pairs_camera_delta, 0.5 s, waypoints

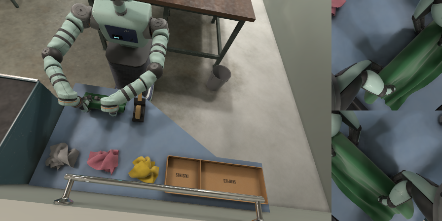R -454 -46 914, 9 -42 90, -16 89 43, 16, tips 13 25 104, 18 55 105, 4 52 105. L -309 -23 921, -5 -44 90, 16 -89 -43, 16, tips 13 -25 105, 18 -54 105, 4 -53 105. Base. Camera 875, 11 -43 -90

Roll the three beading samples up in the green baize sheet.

R: position x=-1 y=+11 z=-5 rotation rx=-7.4 ry=-1.2 rz=-0.4 grip=+10 thumb thumb_x=+0 thumb_y=-4 thumb_z=+0 index index_x=+0 index_y=+3 index_z=+0 middle middle_x=+0 middle_y=+10 middle_z=+1 | L: position x=-2 y=+12 z=-5 rotation rx=-7.4 ry=-1.4 rz=-0.3 grip=+10 thumb thumb_x=+0 thumb_y=+4 thumb_z=+0 index index_x=-1 index_y=-4 index_z=+0 middle middle_x=+0 middle_y=-9 middle_z=+0
